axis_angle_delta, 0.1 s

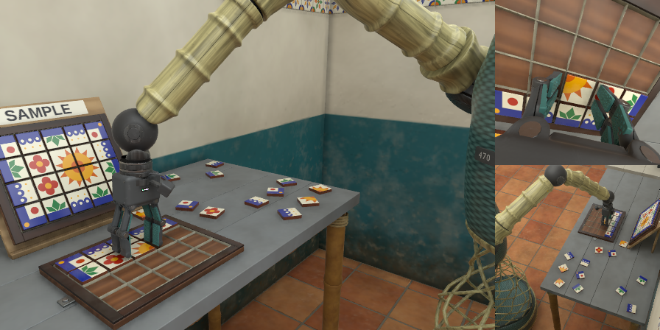R 890 -64 38, 6 6 -100, 69 72 8, 64. Base. Camera 722 671 410, -8 -96 -28, -100 9 -1

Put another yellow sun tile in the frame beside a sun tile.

position: 0.0 0.0 0.3
base: 0.0 0.0 0.0
